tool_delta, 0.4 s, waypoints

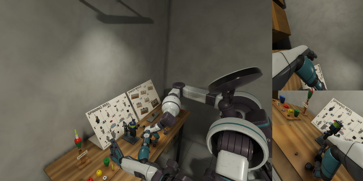R 82 801 819, -3 100 1, -95 -3 31, 13, tips 24 34 133, 26 80 135, 9 55 80. L -33 408 436, -14 -12 98, 97 -24 11, 119, tips 21 14 152, 30 -130 154, 6 -130 154. Base. Camera 817, -1 41 91, 100 3 0

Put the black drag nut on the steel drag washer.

R509508420500500500487t500504498i501494498m500501499 L500500500t500500500i500500500m500500500 B500500500
